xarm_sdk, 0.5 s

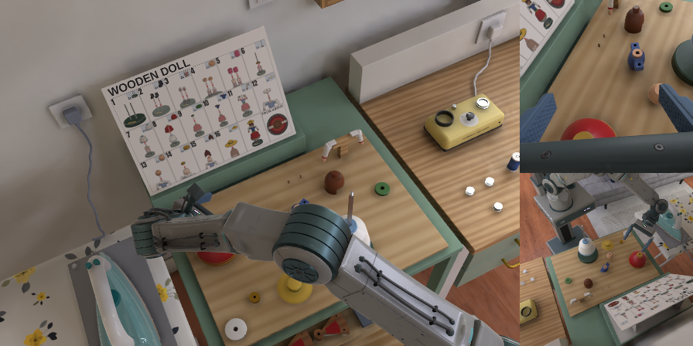R 650 136 193, 15 -75 -64, -98 -21 2, 110. Camera 71 355 1201, 50 -28 -82, -60 -79 -10
arm.set_servo_cartesian([649.8, 135.7, 193.4, 178.4, -50.3, -76.5])
arm.set_gripper_position(847)

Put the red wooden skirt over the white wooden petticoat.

arm.set_servo_cartesian([686.1, 171.4, 114.1, 179.0, -50.2, -71.9])
